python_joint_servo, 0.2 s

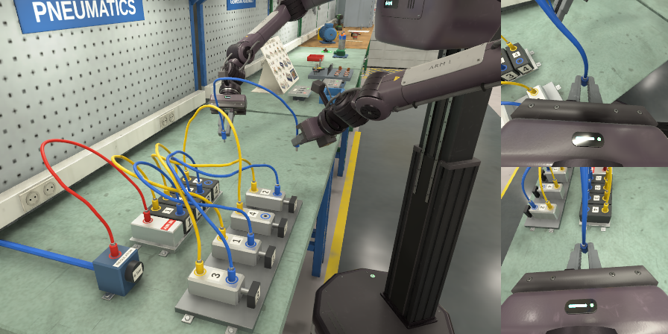R joints 61 55 -93 83 -24 20 -129, 554 -174 134, 29 69 -66, 92 -40 -1, 12. L joints 51 57 -96 116 -12 -8 -130, 390 12 158, 26 -74 -61, -94 -33 -1, 12. Torso joints 927. Base. Camera 745 836 510, -23 -87 -43, -97 26 0
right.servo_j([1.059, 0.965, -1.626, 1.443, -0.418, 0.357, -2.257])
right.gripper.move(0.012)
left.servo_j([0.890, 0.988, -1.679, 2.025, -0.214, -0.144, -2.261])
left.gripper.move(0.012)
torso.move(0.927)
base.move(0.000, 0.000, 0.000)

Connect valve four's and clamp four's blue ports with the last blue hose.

right.servo_j([1.021, 0.959, -1.583, 1.506, -0.368, 0.238, -2.155])
right.gripper.move(0.000)
left.servo_j([0.832, 1.122, -1.660, 2.091, -0.109, -0.208, -2.213])
left.gripper.move(0.000)
